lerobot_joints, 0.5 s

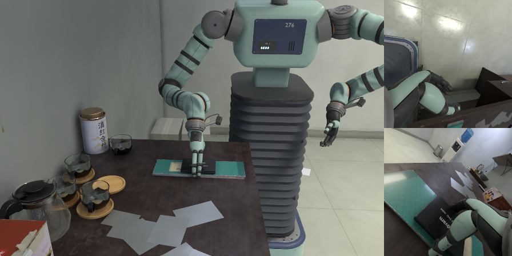R joints 12 37 -17 109 40 -78 53, 468 -279 11, 2 0 -100, 100 0 2, 81, tips 12 -9 104, 18 90 104, 3 90 105. L joints 77 58 -128 137 -6 -73 -46, 361 141 78, 82 -57 -7, 6 -4 100, 31, tips 13 -18 105, 18 -61 106, 4 -61 106. Torso joints 241. Camera 1422 -229 551, -92 -7 -39, -7 100 0
{"right_j1.pos": 11.8, "right_j2.pos": 37.4, "right_j3.pos": -17.0, "right_j4.pos": 109.4, "right_j5.pos": 40.3, "right_j6.pos": -78.0, "right_j7.pos": 53.5, "right_grip.pos": 100, "right_thumb_x.pos": 12.5, "right_thumb_y.pos": -9.5, "right_thumb_z.pos": 103.6, "right_index_x.pos": 17.9, "right_index_y.pos": 90.3, "right_index_z.pos": 103.6, "right_middle_x.pos": 3.2, "right_middle_y.pos": 90.2, "right_middle_z.pos": 105.0, "left_j1.pos": 77.1, "left_j2.pos": 58.2, "left_j3.pos": -128.4, "left_j4.pos": 136.5, "left_j5.pos": -5.9, "left_j6.pos": -73.2, "left_j7.pos": -45.9, "left_grip.pos": 38, "left_thumb_x.pos": 12.5, "left_thumb_y.pos": -17.7, "left_thumb_z.pos": 104.7, "left_index_x.pos": 17.9, "left_index_y.pos": -60.7, "left_index_z.pos": 105.7, "left_middle_x.pos": 3.6, "left_middle_y.pos": -60.9, "left_middle_z.pos": 105.8, "t1.pos": 241.2}

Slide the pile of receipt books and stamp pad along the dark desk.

{"right_j1.pos": 8.2, "right_j2.pos": 38.7, "right_j3.pos": -16.1, "right_j4.pos": 112.5, "right_j5.pos": 40.1, "right_j6.pos": -77.2, "right_j7.pos": 53.5, "right_grip.pos": 90, "right_thumb_x.pos": 12.5, "right_thumb_y.pos": 2.8, "right_thumb_z.pos": 106.8, "right_index_x.pos": 17.6, "right_index_y.pos": 82.0, "right_index_z.pos": 106.2, "right_middle_x.pos": 3.2, "right_middle_y.pos": 84.7, "right_middle_z.pos": 106.1, "left_j1.pos": 77.1, "left_j2.pos": 58.2, "left_j3.pos": -128.4, "left_j4.pos": 136.6, "left_j5.pos": -5.8, "left_j6.pos": -73.3, "left_j7.pos": -46.0, "left_grip.pos": 38, "left_thumb_x.pos": 12.6, "left_thumb_y.pos": -17.4, "left_thumb_z.pos": 104.7, "left_index_x.pos": 17.9, "left_index_y.pos": -60.7, "left_index_z.pos": 105.7, "left_middle_x.pos": 3.7, "left_middle_y.pos": -60.9, "left_middle_z.pos": 105.8, "t1.pos": 241.0}
